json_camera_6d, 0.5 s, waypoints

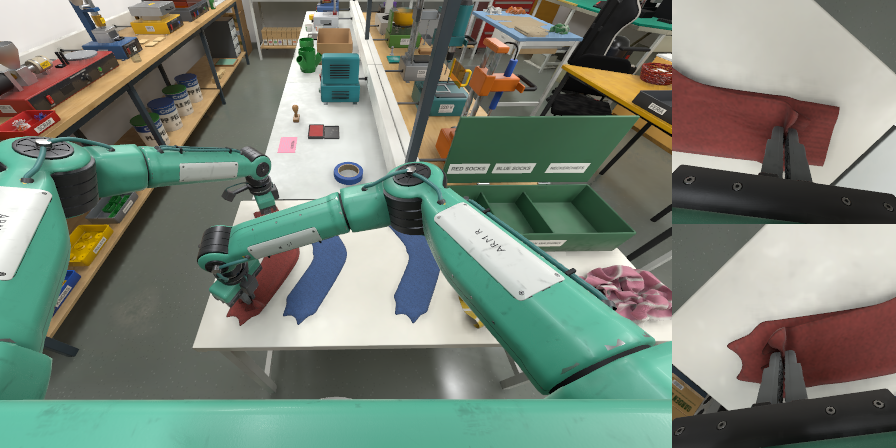R -222 185 650, 0 66 76, 45 -67 58, 4. L -217 -23 832, 0 66 76, -44 -68 59, 4. Base. Head 0 49. Camera 633, 0 -66 -75
{"right": {"position": [-0.222, 0.185, 0.650], "rotation": [-0.892, -0.342, 0.297, 0.453, -0.673, 0.585], "gripper": 0.004}, "left": {"position": [-0.217, -0.023, 0.832], "rotation": [-0.900, 0.328, -0.286, -0.436, -0.680, 0.590], "gripper": 0.004}, "base": [0.000, 0.000, 0.000], "head": [-0.001, 0.849]}

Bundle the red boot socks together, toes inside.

{"right": {"position": [-0.227, 0.192, 0.646], "rotation": [-0.892, -0.342, 0.296, 0.452, -0.671, 0.587], "gripper": 0.028}, "left": {"position": [-0.222, -0.028, 0.838], "rotation": [-0.900, 0.331, -0.284, -0.436, -0.680, 0.589], "gripper": 0.029}, "base": [0.000, 0.000, 0.000], "head": [-0.001, 0.848]}
